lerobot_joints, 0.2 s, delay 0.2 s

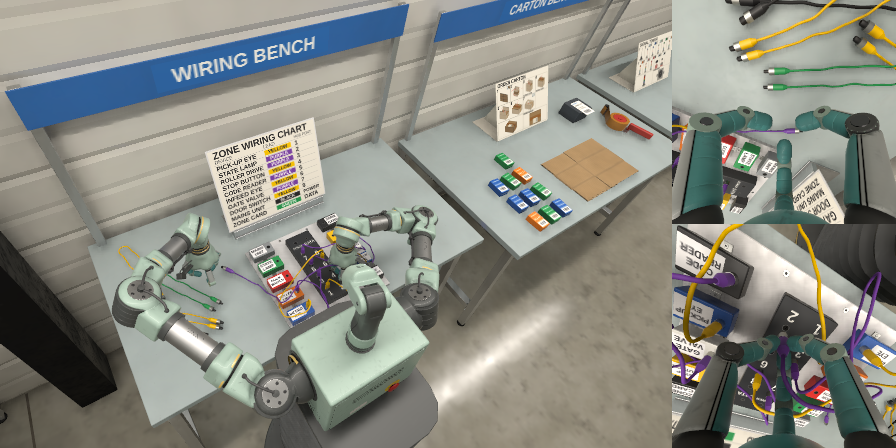R joints 72 47 -69 135 -141 132 129, 355 -199 105, 0 -1 -100, 3 100 -1, 8, tips 0 -14 146, 10 6 146, -9 5 146. L joints 111 33 -118 92 -99 89 85, 537 200 145, -1 1 -100, 51 86 0, 30, tips 0 22 132, 20 -11 133, -20 -11 133. Torso joints 375. Base. Camera -242 334 1332, 49 -40 -77, -54 -84 9
{"right_j1.pos": 72.3, "right_j2.pos": 47.0, "right_j3.pos": -68.8, "right_j4.pos": 135.3, "right_j5.pos": -141.1, "right_j6.pos": 131.8, "right_j7.pos": 129.1, "right_grip.pos": 6, "right_thumb_x.pos": 0.0, "right_thumb_y.pos": -13.7, "right_thumb_z.pos": 146.1, "right_index_x.pos": 10.1, "right_index_y.pos": 6.4, "right_index_z.pos": 146.0, "right_middle_x.pos": -8.9, "right_middle_y.pos": 5.1, "right_middle_z.pos": 146.4, "left_j1.pos": 110.8, "left_j2.pos": 33.0, "left_j3.pos": -117.5, "left_j4.pos": 91.6, "left_j5.pos": -98.9, "left_j6.pos": 89.3, "left_j7.pos": 85.0, "left_grip.pos": 21, "left_thumb_x.pos": 0.0, "left_thumb_y.pos": 22.5, "left_thumb_z.pos": 132.1, "left_index_x.pos": 19.7, "left_index_y.pos": -11.3, "left_index_z.pos": 132.7, "left_middle_x.pos": -20.3, "left_middle_y.pos": -11.2, "left_middle_z.pos": 132.5, "t1.pos": 374.5, "forward.pos": 0.0, "left.pos": 0.0, "turn_left.pos": 0.0}

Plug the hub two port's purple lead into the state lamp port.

{"right_j1.pos": 72.3, "right_j2.pos": 47.0, "right_j3.pos": -68.8, "right_j4.pos": 135.3, "right_j5.pos": -141.0, "right_j6.pos": 131.7, "right_j7.pos": 129.1, "right_grip.pos": 0, "right_thumb_x.pos": 0.0, "right_thumb_y.pos": 2.9, "right_thumb_z.pos": 136.7, "right_index_x.pos": -10.1, "right_index_y.pos": -5.8, "right_index_z.pos": 131.6, "right_middle_x.pos": 12.0, "right_middle_y.pos": -7.6, "right_middle_z.pos": 131.0, "left_j1.pos": 100.9, "left_j2.pos": 14.2, "left_j3.pos": -116.2, "left_j4.pos": 64.4, "left_j5.pos": -95.8, "left_j6.pos": 88.0, "left_j7.pos": 56.2, "left_grip.pos": 21, "left_thumb_x.pos": 0.0, "left_thumb_y.pos": 22.1, "left_thumb_z.pos": 132.0, "left_index_x.pos": 19.5, "left_index_y.pos": -11.4, "left_index_z.pos": 132.4, "left_middle_x.pos": -20.3, "left_middle_y.pos": -11.1, "left_middle_z.pos": 132.6, "t1.pos": 374.5, "forward.pos": 0.0, "left.pos": 0.1, "turn_left.pos": 0.0}
